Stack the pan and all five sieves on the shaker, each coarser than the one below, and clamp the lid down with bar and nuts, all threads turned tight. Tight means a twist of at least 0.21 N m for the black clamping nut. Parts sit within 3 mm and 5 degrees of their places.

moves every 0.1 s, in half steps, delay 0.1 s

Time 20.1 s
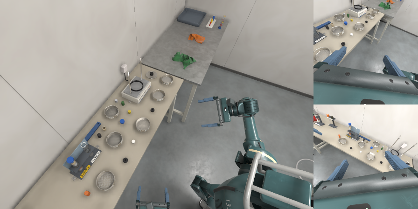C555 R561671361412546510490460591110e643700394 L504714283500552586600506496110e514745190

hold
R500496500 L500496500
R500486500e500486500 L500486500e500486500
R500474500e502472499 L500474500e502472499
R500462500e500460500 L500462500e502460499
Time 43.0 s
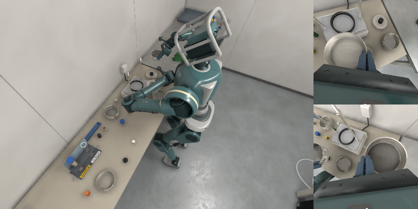C555 R510716519444582490483501598004e612672548 L512729464472582550587500550004e469704395

L472524524e484474488
L455538535e486482482
L447544542
L445546545
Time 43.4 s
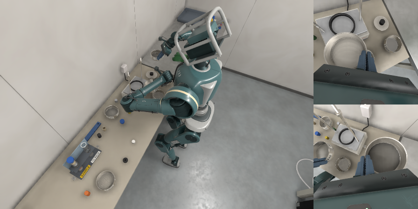C555 R510716519444582490483501598004e612672548 L507734469472582550587500550004e467700393

L448544543
L459536533
L471524522
L485512510
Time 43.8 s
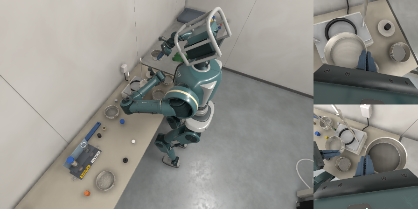C555 R510716519444582490483501598004e612672548 L496743478472582550587499550004e467702391

hold
hold
hold
L477498512
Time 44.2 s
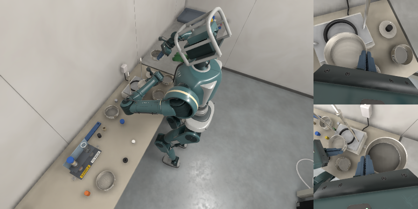C555 R510716519444582490483501598004e612672548 L494745479472582550587499550004e467703390

L451500524
L432502530
L428504531499500503500e493482499
L442506524e495486503
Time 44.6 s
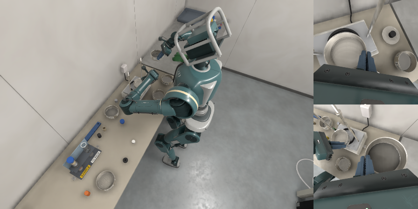C555 R510716519444582490483501598004e612672548 L484745484472582550587499550004e466701390

L465510514e498496501
L485514506e502504499
L496516502
L502518499
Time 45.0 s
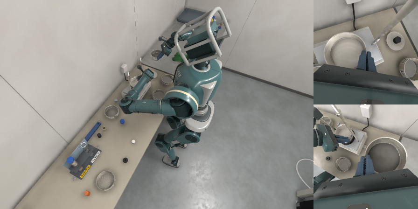C555 R510715519444582490483500598004e612672548 L477748487471582550587500550004e466700390

L502516499
hold
hold
L502502499500500500518
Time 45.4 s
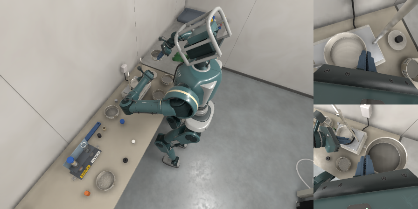C555 R510716519444582490483501598004e612672548 L477750487471582550587500550004e466702390

hold
hold
hold
R498502496 L501496497
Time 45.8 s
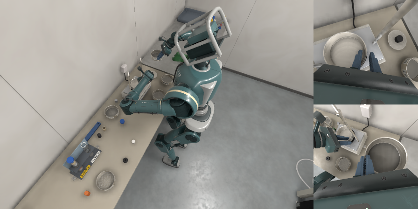C555 R510716519444582490483501598004e612672548 L477751487471582550587500550022e466702390

R491518482 L507480487
R482538466 L511460474500500500508
R472554447 L511450460
R466564432 L507454449500498500500
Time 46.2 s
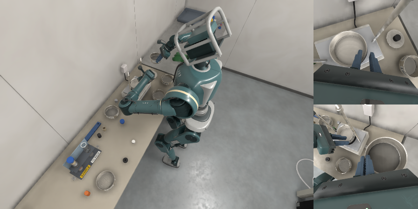C555 R507721514444582490483500599004e608675550 L479745483471582550587500550027e465700388

R466562419 L492470434
R469554412 L477486424500496500500e486484423
R471542404 L464500415499496498500e491484407
R475530398 L455510408499496498500e500488394
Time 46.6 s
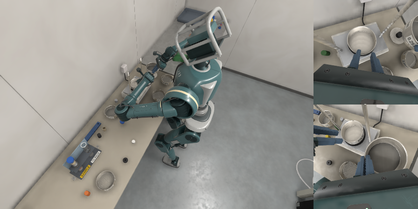C555 R499734496444582490483500599004e590688551 L476739468470582549586500552030e462696376

R479512393 L445518409500496500500e510490391
R485500392 L439524415500496500500e517488396
R492486391 L434526419e522484406
R496474391500498500500e383532438 L433530420498496501500e524484410
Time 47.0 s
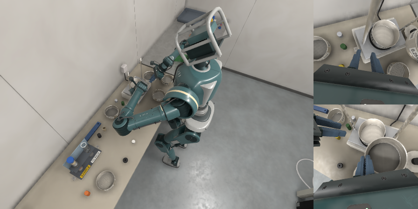C555 R495737474444582491483500599004e566702545 L464743450469582549584500554030e464694353

R500466398e386520432 L429530422
R502462406e394512425 L428532425500496500500
R503466426e418504435 L428530429
R504474448e440488455 L434528436500498500500
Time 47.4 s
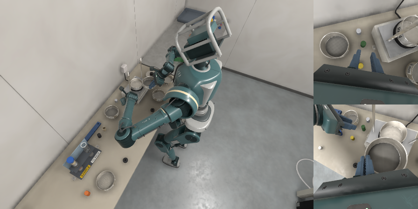C555 R495730452444582490483500598004e542708530 L449750433468582548583500556030e470690335

R502486474e468486479 L448524449
Re488492495 L462518463498498501500
R500500500 L481508481
hold
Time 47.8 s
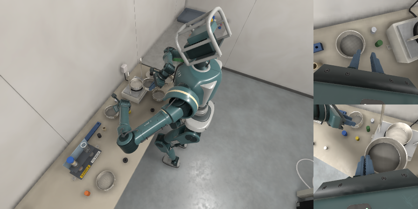C555 R495727447444582490483500598004e534706524 L439754423467582547582500557030e474688328

hold
hold
R488512516
R476524531
R467536545
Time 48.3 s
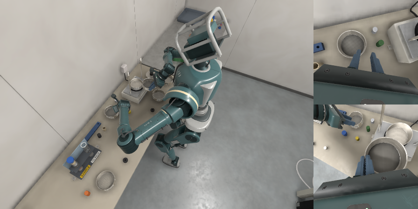C555 R494728448444582490482500598004e535706525 L439754423467582547582500557030e474688328

R461540550
R466534543501500502500
R476524531
R488512516
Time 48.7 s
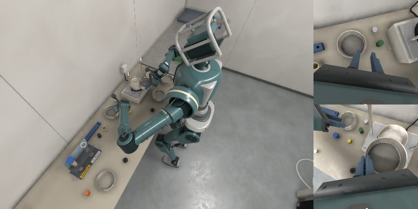C555 R487736458444582490482500598004e544707532 L439754423467582547582501557030e474688328

hold
hold
hold
hold
R478500510
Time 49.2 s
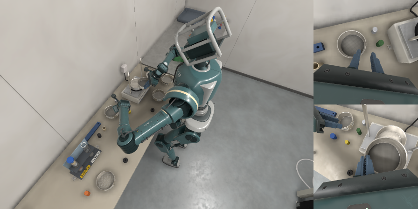C555 R485738460444582490482500598004e546707533 L439754423467582547582501557030e474688328

R453500523
R434502533
R430502535
R444504527
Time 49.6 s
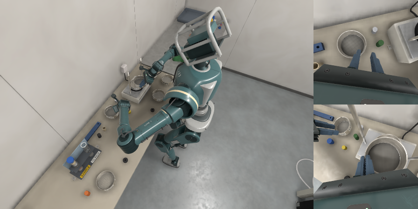C555 R475739465444582490482500598004e545705534 L439754423467582547582501557030e474688328

R466510516
R483516507e497498499
R496518502
R501518502
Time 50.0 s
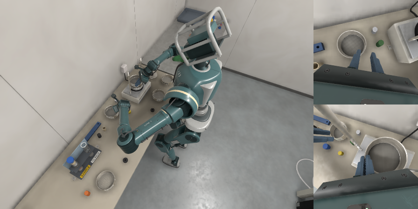C555 R468741468444582490482500598004e544704534 L439754423467582547582501557030e474688328

R502514499
R502508499
hold
hold
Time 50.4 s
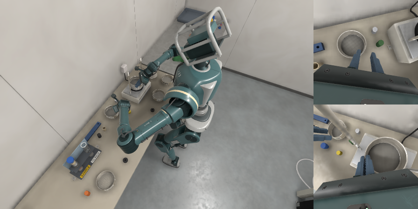C555 R468744468443582490482500598004e545705533 L439754423467582547582501557030e474688328

hold
R500500500500500500519
hold
hold
hold
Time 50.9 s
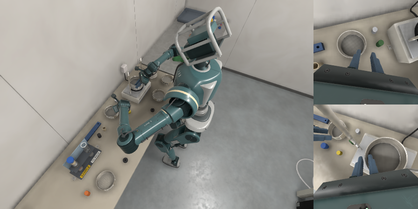C555 R468744468443582490482500598021e545705533 L439754423467582547582501557030e474688328

R503498501 L498504501
R515480503 L494518510
R527458508500500500508 L486534521
R540440519 L481548528
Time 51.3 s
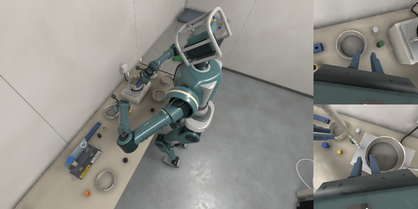C555 R471741469443582490482500598024e545705534 L438757424467582547582501557030e473689329

R547432532 L478554530
R547432550500502500500 L482546526
R542436566502504499500 L487532518500500500470
R541438576502504499500 L494516510
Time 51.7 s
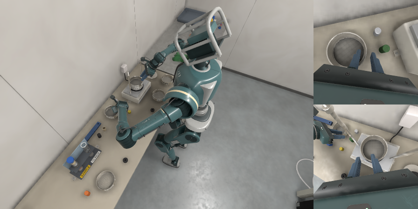C555 R480727477443582490483500599031e552698541 L433767430467582547582501557029e471695337

R539440577499504498500
R537440578499504498500
R537442578500504500500e582450526
R537444578500506500500e586450522
